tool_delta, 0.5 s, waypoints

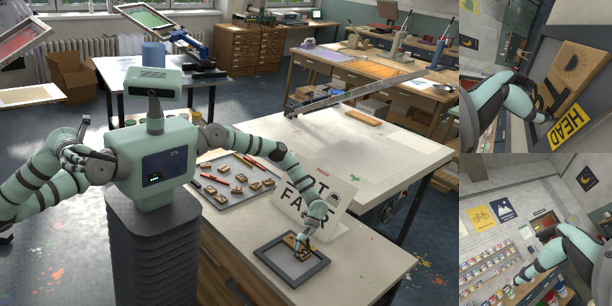R -240 406 638, 93 -3 -38, -36 -35 -86, 81, tips 13 -10 103, 18 89 104, 3 90 105. L 396 1058 1078, 16 93 -33, 76 9 64, 55, tips 13 -5 105, 17 -73 105, 4 -73 105. Base. Camera 1083, 4 49 87, 100 -9 0

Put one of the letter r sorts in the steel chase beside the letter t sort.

R500500500500500500500 L501500499500500500513t500506500i500493500m500494500 B500500500
